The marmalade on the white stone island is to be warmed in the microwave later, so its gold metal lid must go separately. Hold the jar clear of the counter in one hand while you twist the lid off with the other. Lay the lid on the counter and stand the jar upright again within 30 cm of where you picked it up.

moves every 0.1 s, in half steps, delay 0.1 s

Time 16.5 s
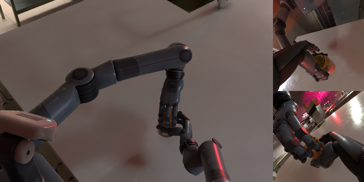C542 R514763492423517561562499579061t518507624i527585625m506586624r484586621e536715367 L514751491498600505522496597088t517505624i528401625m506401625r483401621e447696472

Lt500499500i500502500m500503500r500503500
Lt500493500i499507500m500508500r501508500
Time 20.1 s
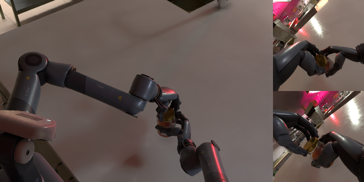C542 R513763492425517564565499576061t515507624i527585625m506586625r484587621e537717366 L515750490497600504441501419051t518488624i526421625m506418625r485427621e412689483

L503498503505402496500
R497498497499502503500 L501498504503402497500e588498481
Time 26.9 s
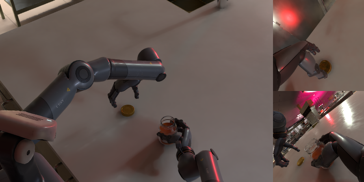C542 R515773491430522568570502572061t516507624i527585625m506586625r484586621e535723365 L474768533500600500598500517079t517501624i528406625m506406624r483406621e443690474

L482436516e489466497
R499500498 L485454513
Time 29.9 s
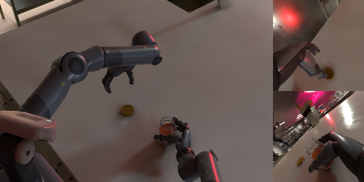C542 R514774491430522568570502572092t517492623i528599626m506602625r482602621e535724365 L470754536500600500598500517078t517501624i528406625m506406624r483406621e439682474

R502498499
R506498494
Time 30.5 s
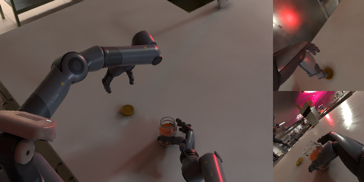C542 R519772487430522568570502572092t517492623i528599626m506602625r482602621e537722362 L470754537500600499598500517078t517501624i528406625m506406624r483406621e439682474

R552470450
R552468450
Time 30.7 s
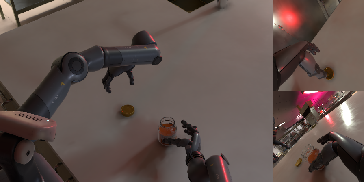C542 R524770482430522568570502571092t517492623i528599626m506602625r482602621e540719358 L470754537500600499598500517078t517501624i528406625m506406624r483406621e439682474

R543468457
R532474469
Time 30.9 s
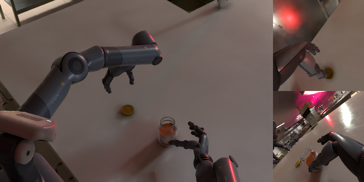C542 R529766477430522568570502571092t517492623i528599626m506602625r482602621e544715353 L470754536500600499598500517078t517501624i528406625m506406624r483406621e439682474

R519482481
R508490491
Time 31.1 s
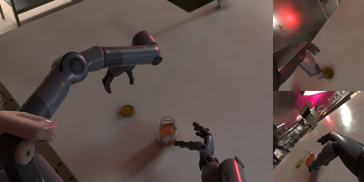C542 R533763474430522568570502572092t517492623i528599626m506602625r482602621e546710349 L470754536500600500598500517078t517501624i528406625m506406624r483406621e439682474

hold
R502500499
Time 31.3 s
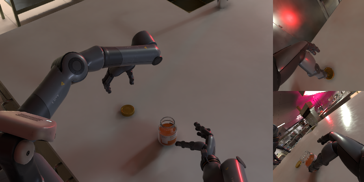C542 R533763474430522568570502572092t517492623i528599626m506602625r482602621e546710349 L470754536500600500598500517078t517501624i528406625m506406624r483406621e439682474

hold
hold
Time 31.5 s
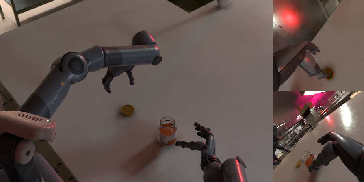C542 R533763473430522568570502572092t517492623i528599626m506602625r482602621e546710349 L470754536500600500598500517078t517501624i528406625m506406624r483406621e439682474

hold
hold
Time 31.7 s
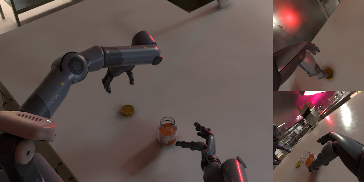C542 R533763473430522568570502572092t517492623i528599626m506602625r482602621e546710349 L470754536500600500598500517078t517501624i528406625m506406624r483406621e439682474

hold
hold
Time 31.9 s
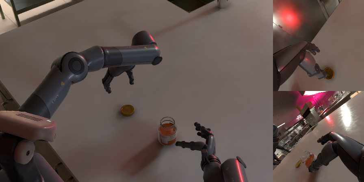C542 R533763473430522568570502572092t517492623i528599626m506602625r482602621e546710349 L470754536500600500598500517078t517501624i528406625m506406624r483406621e439682474

hold
hold
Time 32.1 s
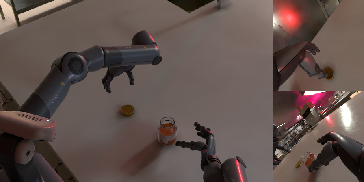C542 R533763474430522568570502572092t517492623i528599626m506602625r482602621e546710349 L470754536500600500598500517078t517501624i528406625m506406624r483406621e439682474

hold
hold
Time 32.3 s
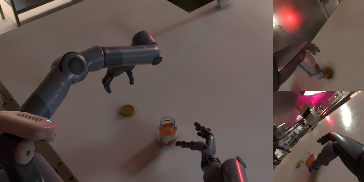C542 R533763474430522568570502572092t517492623i528599626m506602625r482602621e546710349 L470754536500600500598500517078t517501624i528406625m506406624r483406621e439682474

hold
hold
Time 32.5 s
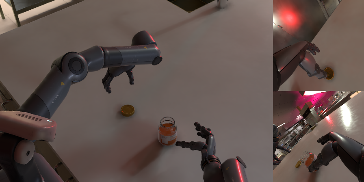C542 R533763474430522568570502572092t517492623i528599626m506602625r482602621e546710349 L470754536500600500598500517078t517501624i528406625m506406624r483406621e439682474

hold
hold
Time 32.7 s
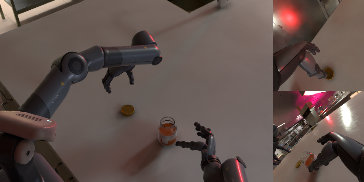C542 R533763474430522568570502572092t517492623i528599626m506602625r482602621e546710349 L470754536500600500598500517078t517501624i528406625m506406624r483406621e439682474

hold
hold
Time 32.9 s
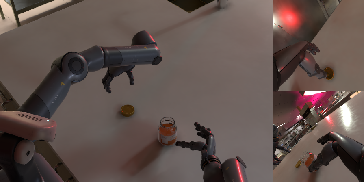C542 R533763474430522568570502572092t517492623i528599626m506602625r482602621e546710349 L470754536500600500598500517078t517501624i528406625m506406624r483406621e439682474

done
